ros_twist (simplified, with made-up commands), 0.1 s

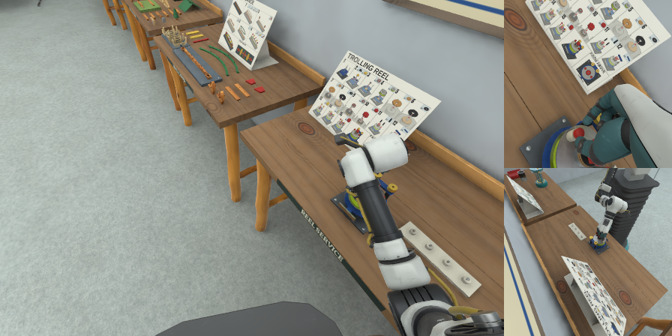R 460 -430 990, 1 -1 -100, 71 -71 2, 9, tips 15 30 124, 16 65 126, 6 43 74, -10 40 65, -21 40 58. Base. Camera 68 -18 1554, 64 -11 -76, -18 -98 0

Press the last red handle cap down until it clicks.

twist: {linear: {x: 0.000, y: 0.000, z: 0.000}, angular: {x: 0.00, y: 0.00, z: 0.00}}
gripper: {position: 0.007}
thumb: {thumb_x: 0.001, thumb_y: 0.021, thumb_z: 0.000}
index: {index_x: 0.002, index_y: -0.029, index_z: -0.006}
middle: {middle_x: 0.000, middle_y: 0.000, middle_z: 0.000}
ring: {ring_x: 0.000, ring_y: 0.000, ring_z: 0.000}
little: {little_x: 0.000, little_y: 0.000, little_z: 0.000}
cmd_vel: {linear: {x: 0.000, y: 0.000}, angular: {z: 0.00}}
